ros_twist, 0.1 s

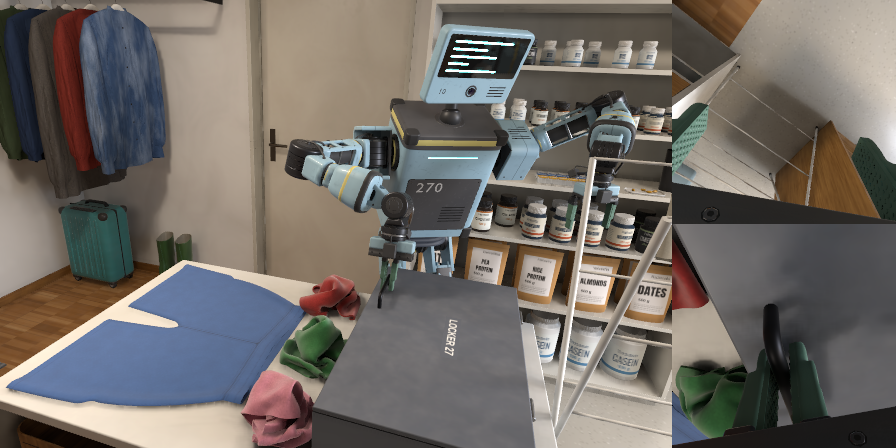R 526 -299 929, 24 -12 -96, 45 89 0, 10. L 416 327 1045, 0 0 -100, -1 100 0, 110. Base. Camera 1503 -597 1467, -93 15 -35, 15 99 4

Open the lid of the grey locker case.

right_twist: {linear: {x: 0.000, y: 0.000, z: 0.000}, angular: {x: 0.00, y: 0.00, z: 0.00}}
right_gripper: {position: 0.007}
left_twist: {linear: {x: 0.000, y: 0.000, z: 0.000}, angular: {x: 0.00, y: 0.00, z: 0.00}}
left_gripper: {position: 0.110}
cmd_vel: {linear: {x: 0.000, y: 0.000}, angular: {z: 0.00}}
